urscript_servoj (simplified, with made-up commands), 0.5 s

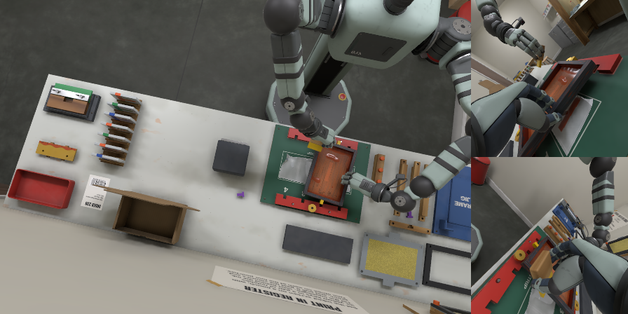R joints 145 21 15 120 -15 -23 -79, 415 -84 125, 1 4 -100, 9 99 4, 44, tips 13 10 104, 17 67 105, 4 67 105, -10 59 102. L joints 103 23 46 69 3 -61 -108, 524 60 56, -11 -22 -97, 28 93 -24, 6, tips 13 -27 104, 18 -47 105, 3 -45 105, -10 -43 103. Torso joints 686. Base. Camera 702 -331 1097, -16 -3 -99, -21 98 1
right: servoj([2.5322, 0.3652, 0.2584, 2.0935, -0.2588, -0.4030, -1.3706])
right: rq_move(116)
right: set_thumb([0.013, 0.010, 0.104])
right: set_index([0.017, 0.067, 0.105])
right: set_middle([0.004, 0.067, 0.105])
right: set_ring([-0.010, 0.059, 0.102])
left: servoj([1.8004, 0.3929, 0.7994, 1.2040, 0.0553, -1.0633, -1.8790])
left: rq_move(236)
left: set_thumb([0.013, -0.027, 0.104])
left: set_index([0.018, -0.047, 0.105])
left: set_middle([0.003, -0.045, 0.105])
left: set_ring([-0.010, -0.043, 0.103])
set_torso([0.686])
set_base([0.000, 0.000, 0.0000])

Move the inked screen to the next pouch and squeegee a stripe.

right: rq_move(165)
right: set_thumb([0.015, 0.042, 0.096])
right: set_index([0.017, 0.049, 0.101])
right: set_middle([0.004, 0.053, 0.102])
left: servoj([1.7540, 0.4891, 0.8217, 1.2608, 0.0167, -0.9861, -1.8767])
left: rq_move(255)
left: set_thumb([0.016, -0.052, 0.093])
left: set_index([0.016, -0.030, 0.097])
left: set_middle([0.004, -0.038, 0.102])
left: set_ring([-0.009, -0.039, 0.100])
